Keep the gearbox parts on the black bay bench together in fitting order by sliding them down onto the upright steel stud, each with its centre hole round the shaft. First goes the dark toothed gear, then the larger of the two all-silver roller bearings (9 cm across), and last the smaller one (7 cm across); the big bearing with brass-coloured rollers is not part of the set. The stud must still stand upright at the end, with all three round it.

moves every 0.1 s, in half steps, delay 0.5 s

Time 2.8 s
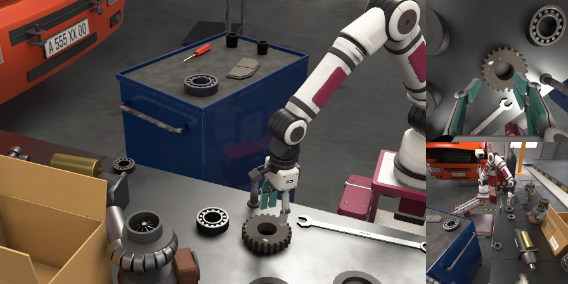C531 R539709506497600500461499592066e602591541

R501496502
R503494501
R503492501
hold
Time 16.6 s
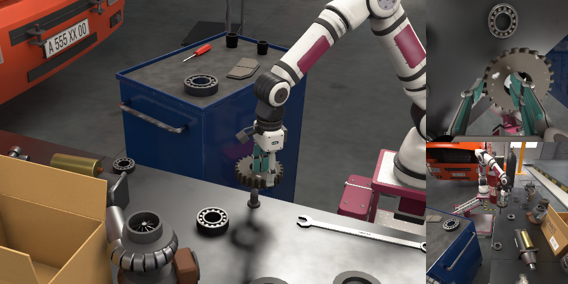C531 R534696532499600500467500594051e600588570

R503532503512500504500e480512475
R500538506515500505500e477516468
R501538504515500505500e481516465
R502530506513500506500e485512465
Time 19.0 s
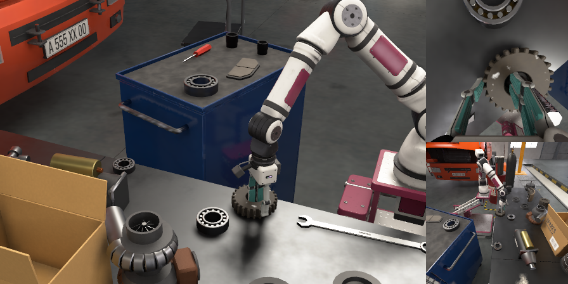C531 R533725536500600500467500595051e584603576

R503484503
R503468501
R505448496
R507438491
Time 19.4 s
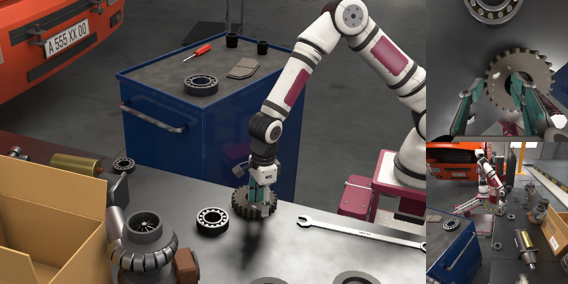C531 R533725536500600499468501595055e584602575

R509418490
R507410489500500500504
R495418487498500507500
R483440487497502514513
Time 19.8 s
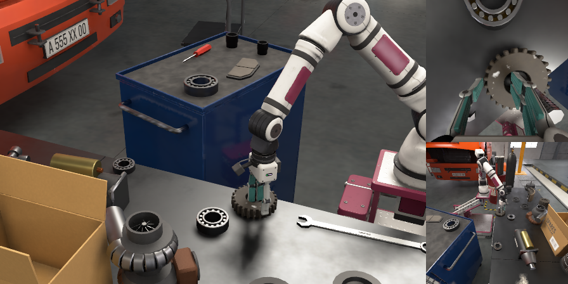C531 R533722536499600499467500595055e585601575

R472470489496506523500
R469496490494508530508
R465512492493508533500
R460516491494510534509
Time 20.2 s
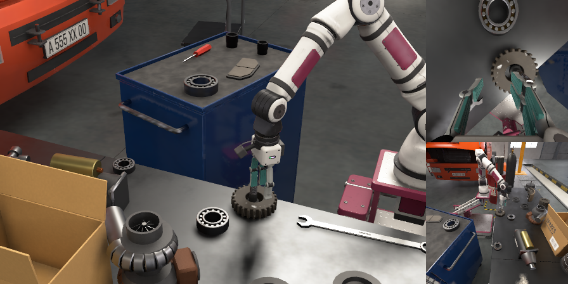C531 R534706534499600500467500595056e594593575

R458520490494510536500
R462520489494508534508
R471514491493506528500
R481508494495504521500
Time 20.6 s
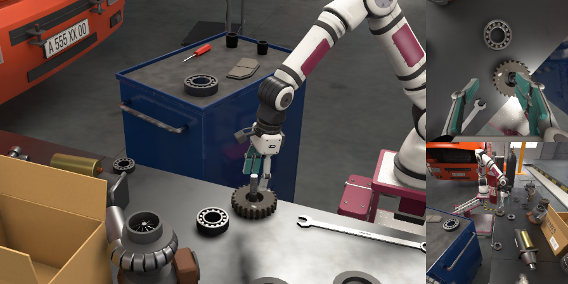C531 R528699531483599497471498596077e600589573

R484510497497504516500
R484510497497504516500
R486514497497504514509
R490514497497504510500
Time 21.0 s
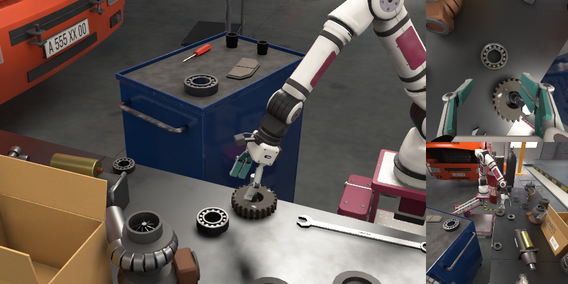C531 R519704529459591494478496598094e601588564

R489504498498504511500e524530380
R486494497499504513500e530536378
R486494492499502513500
R484498497499504513500
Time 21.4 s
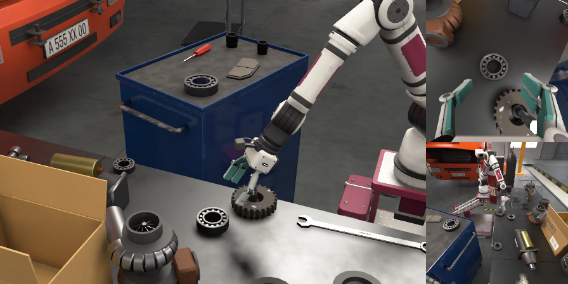C531 R515707528447585493482497598094e602588549

R480504497498506518508
R472510493494506525500
R469512492495506527508
R475506496498506522500
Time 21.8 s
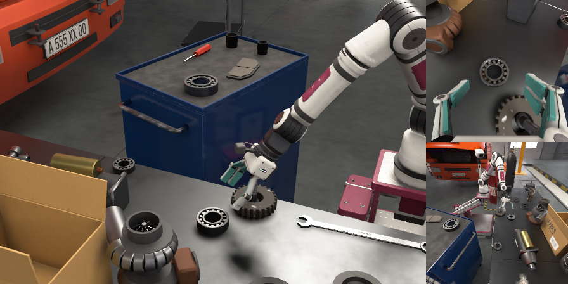C531 R512709526441580492484498599103e607594526

R487502500499504513500
hold
hold
hold
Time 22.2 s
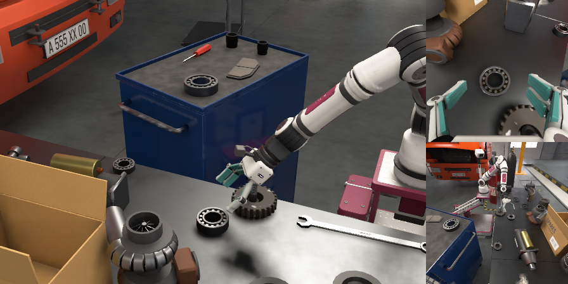C531 R507711525431571492488499599111e609605509

hold
hold
R501498502
hold
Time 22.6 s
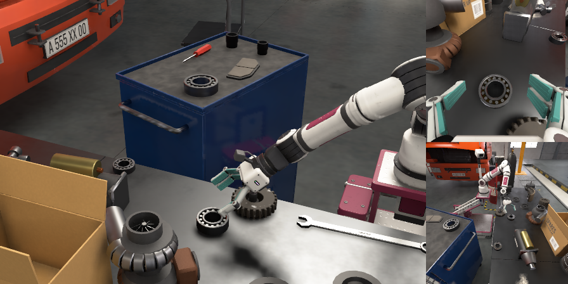C531 R504712524423564493490499600114e609615499

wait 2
R500506500
R497516499
R492532496498500501500
R486544497
R484546497
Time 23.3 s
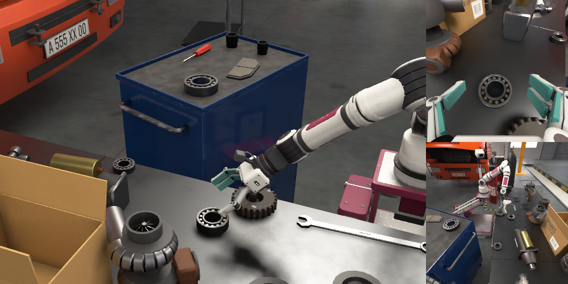C531 R504712524423564493490499600114e609615499

R485540499
R491530499
R498520501
R501506502
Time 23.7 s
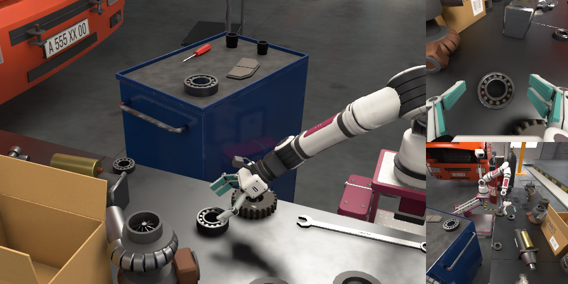C531 R502718524423563493490500600114e607619497

hold
hold
R503496501500500500460
R503496501500500500460
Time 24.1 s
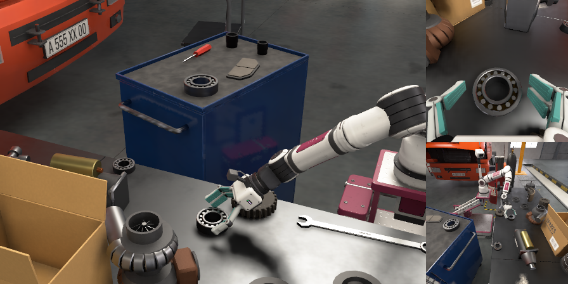C531 R499727523423563493490500600114e603629494

R501496502500500500460
R501496502500500500460
R500496500500500500490
R500496500500500500490
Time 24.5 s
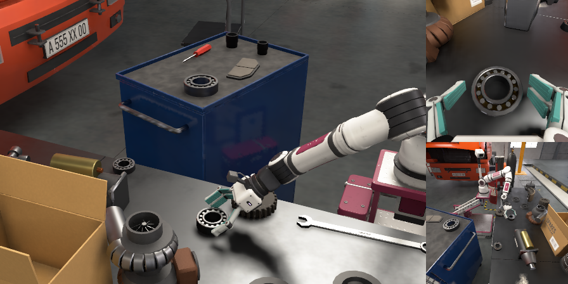C531 R499727523423563493490500600113e602630494

R500496500500500500490
hold
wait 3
R501484502
R501470502
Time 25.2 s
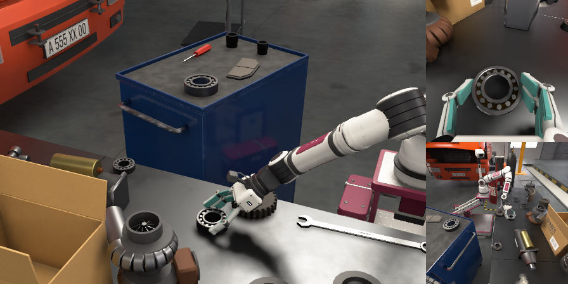C531 R500727523423564493490500600089e602630494

R504442505
R509420507
R521404516
R533402526
R551416541499498503500
R564436553498496501500e539432543
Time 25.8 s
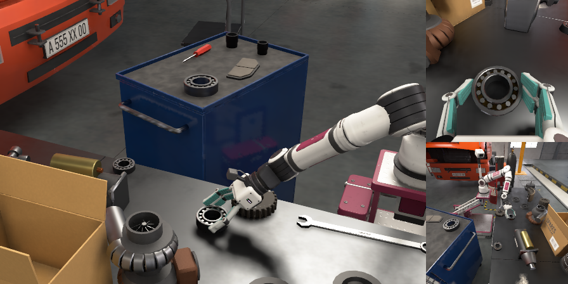C531 R499724523423564493490500600089e603628494

R573460560500496500500e532446539
R580474566500496500500
R576488561500496500500
R567494554500496500500
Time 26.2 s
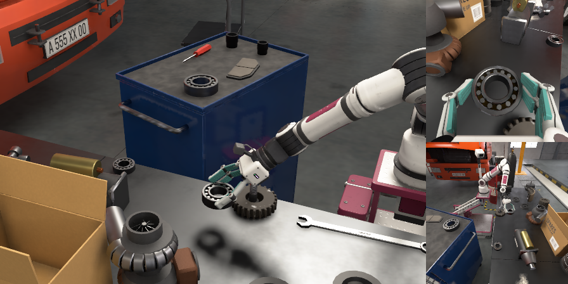C531 R505706527423564493490500600089e610611502

R549496541
R531494525
R515494512
hold
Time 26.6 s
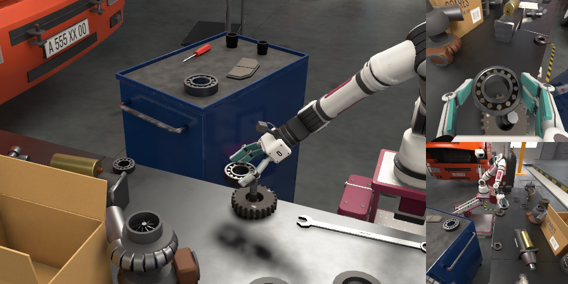C531 R520699540423563490487500599089e617599510

hold
R503494503
R503494503
R501498502
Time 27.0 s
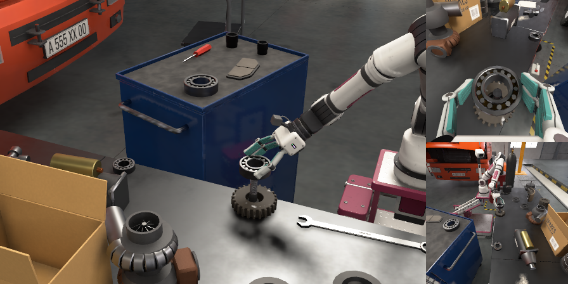C531 R529699548424564489485500599089e619595513

R496506501
R496518501
R501530502
R503542503
R503552501
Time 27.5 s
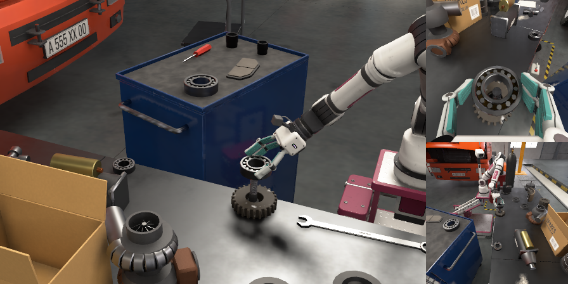C531 R529699548424564489486500599089e619595513

R503552501
R503544501
R503532503
R503520501
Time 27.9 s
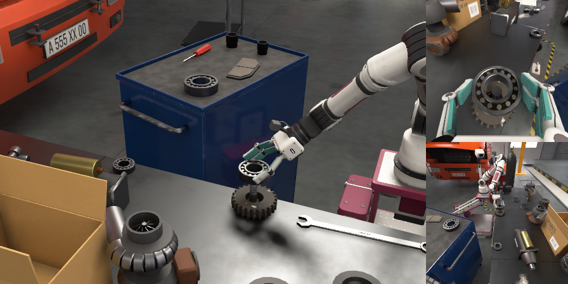C531 R528704548424564489486500599089e614601510

R503508501
R503502501
R503502501500500500516
hold
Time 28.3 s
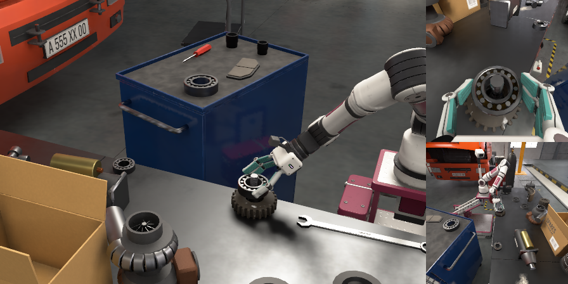C531 R528716548424564489486500599089e605613503

hold
hold
hold
hold
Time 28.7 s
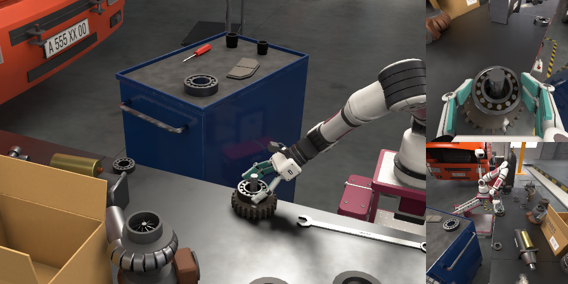C531 R528720548424563489486500599089e603617502

R503480501
R503460501
R503432501
R497410503
R478408515
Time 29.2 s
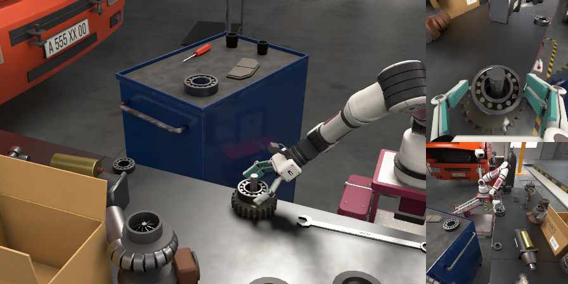C531 R528720548424564489486500599106e603618501

R454420526500504500500
R427456538499506503500
R410492544499508503497
R403512549501508502500
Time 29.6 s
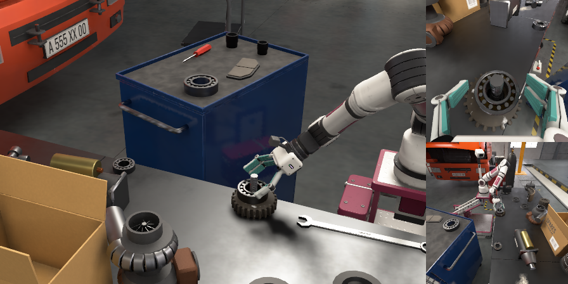C531 R528713548424563489485500599106e608610504

R401512549501508502500
R403512549499508503500
R403512549499508503500
R405514548501508502500
